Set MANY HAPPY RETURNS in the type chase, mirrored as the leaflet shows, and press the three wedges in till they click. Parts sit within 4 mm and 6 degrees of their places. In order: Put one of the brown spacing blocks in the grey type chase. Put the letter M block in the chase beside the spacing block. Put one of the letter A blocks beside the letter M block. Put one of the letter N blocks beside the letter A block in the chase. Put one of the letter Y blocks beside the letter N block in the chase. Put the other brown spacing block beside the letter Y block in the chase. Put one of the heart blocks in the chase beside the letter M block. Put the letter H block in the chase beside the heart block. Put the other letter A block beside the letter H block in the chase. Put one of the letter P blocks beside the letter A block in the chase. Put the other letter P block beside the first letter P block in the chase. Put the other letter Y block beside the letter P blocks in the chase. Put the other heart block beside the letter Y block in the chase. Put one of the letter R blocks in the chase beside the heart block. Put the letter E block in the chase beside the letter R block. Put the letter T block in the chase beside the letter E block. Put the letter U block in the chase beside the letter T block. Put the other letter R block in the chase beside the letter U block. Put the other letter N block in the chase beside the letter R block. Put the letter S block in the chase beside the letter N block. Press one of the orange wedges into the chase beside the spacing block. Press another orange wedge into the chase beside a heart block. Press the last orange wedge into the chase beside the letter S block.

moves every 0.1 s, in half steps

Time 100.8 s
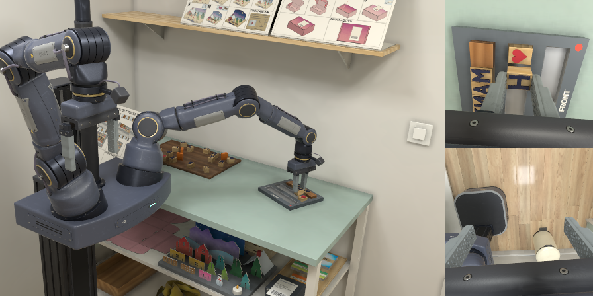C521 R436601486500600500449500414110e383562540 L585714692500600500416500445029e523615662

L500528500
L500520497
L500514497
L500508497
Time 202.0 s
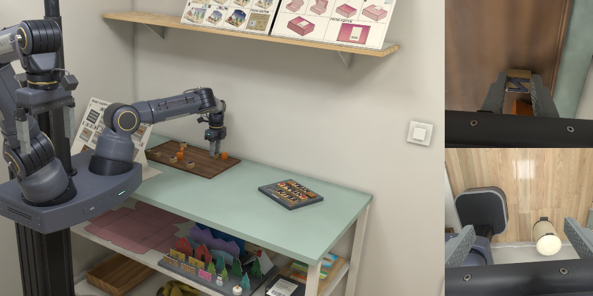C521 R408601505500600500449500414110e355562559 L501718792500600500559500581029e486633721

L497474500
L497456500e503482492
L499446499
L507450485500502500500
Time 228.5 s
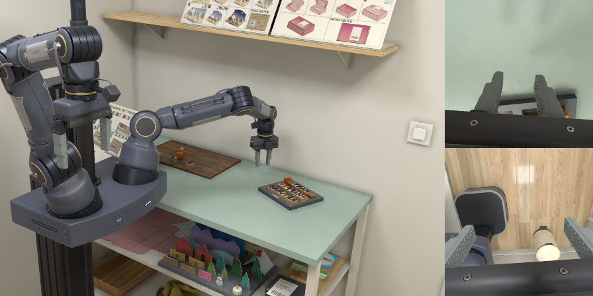C521 R432601488500600500448500414110e379562543 L549707739501600500594499534038e520618673

L368498562499528501500e480462539
L368498562500528503500e478470546
L369498563501530501500e477474553
L368498562500530500500e472476560
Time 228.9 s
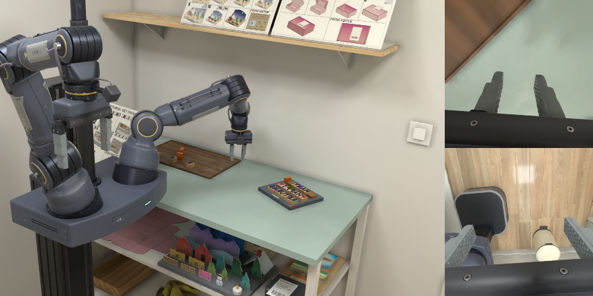C521 R432601488500600500448500414110e379562543 L522707752501600500599499514038e515611682

L370498562500528500500e469484566
L370500559500528500500
L368498562501530501500
L372496560501530501500
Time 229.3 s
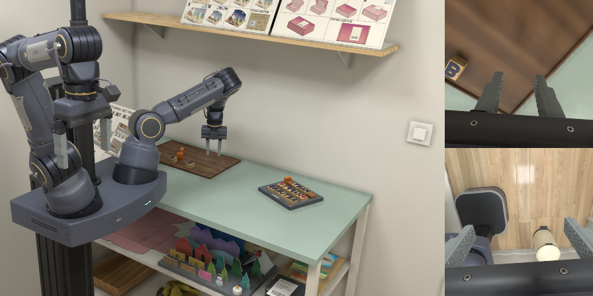C521 R432601488500600500448500414110e379562543 L496707764500600500600500494038e508608697

L368498562500528500500e454506576
L366500563500528500500e451514579
L375500558500528500500e448516573
L393502548500524500500
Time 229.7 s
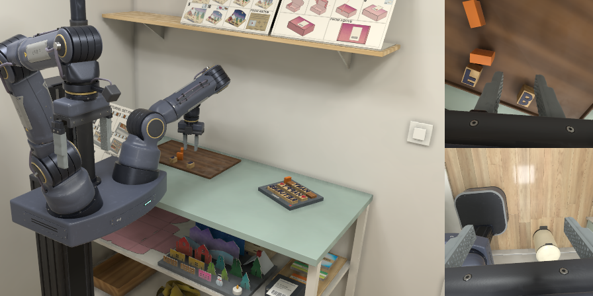C521 R432601488500600500448500414110e379562543 L470707777500600500597500474038e498609712

L415506538500518500500
L450508523500512500500
L473510512
L490506504501502501500
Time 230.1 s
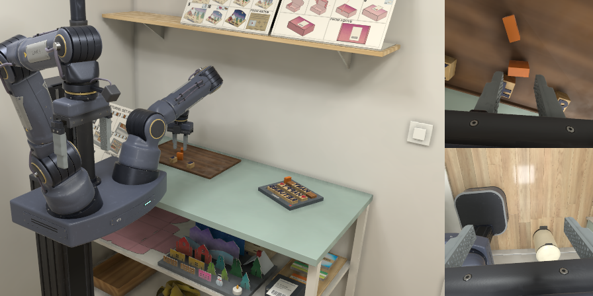C521 R432601488500600500448500414110e379562543 L461709781500600499595499468038e491612720

L496500501
hold
hold
L500512500
L501526501
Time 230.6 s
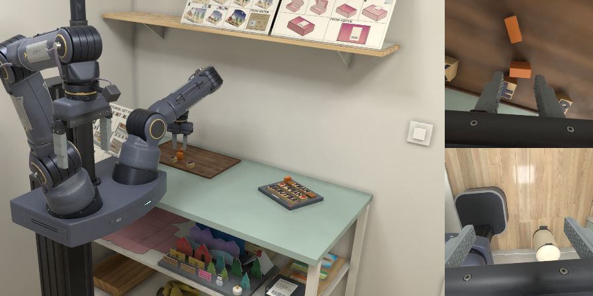C521 R432601488500600500448500414110e379562543 L461710781500600500595500467038e491613720

L500528500
L499522499
L499512499
L499508499
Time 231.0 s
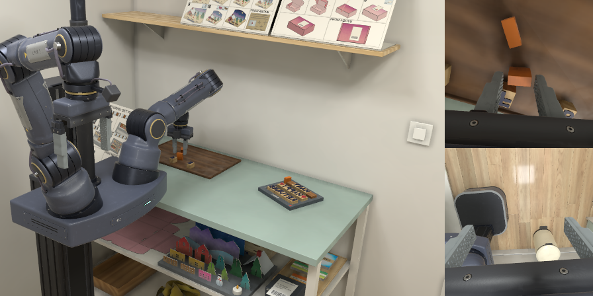C521 R432601488500600500448500414110e379562543 L461715782500600500595500467038e491616722

L500504500
L500502500500500500480
hold
hold
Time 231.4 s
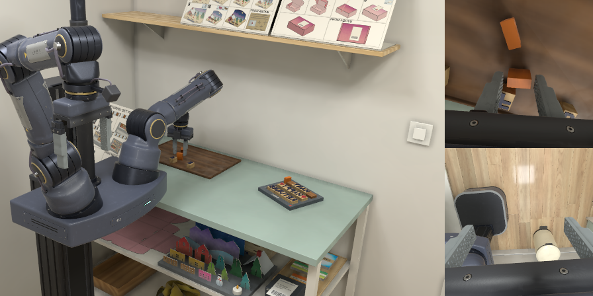C521 R432601488500600500448500414110e379562543 L461715782500600500595500467033e491616722

hold
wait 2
L499498499
L499488499
L499476499
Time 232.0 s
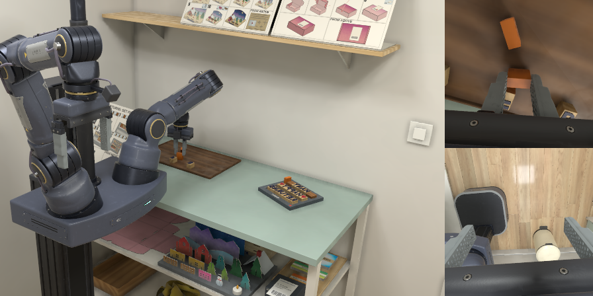C521 R432601488500600500448500414110e379562543 L461715782500600500595500467028e491616722

L499458499
L500446497e503472486
L511450492500496500500e510472479
L531460481500492500500e517474472
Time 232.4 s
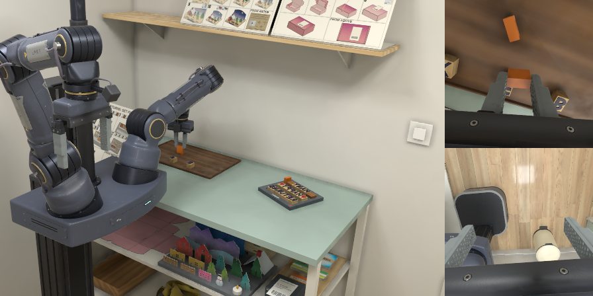C521 R432601488500600500448500414110e379562543 L462706781500600500595500468028e492610719

L564476460500484500500e533472451
L591486445500478500500e546476436
L610494435500474500500e552480424
L614498431499472499500e549484421
